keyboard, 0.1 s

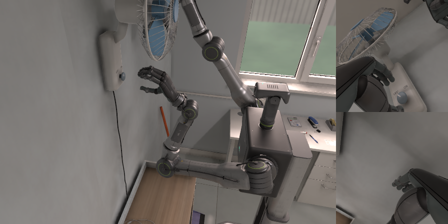R -48 373 1283, 0 100 0, -98 0 22, 114, tips 18 -13 147, 25 124 148, 5 125 149, -15 125 145, -33 123 122. L -105 477 974, -98 0 21, 0 100 0, 60, tips 18 -17 148, 25 -95 149, 5 -94 149, -15 -96 145, -33 -98 130. Camera 2179, 1 55 83, 100 -1 0

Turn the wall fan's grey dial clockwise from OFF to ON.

R> s1 L> x1
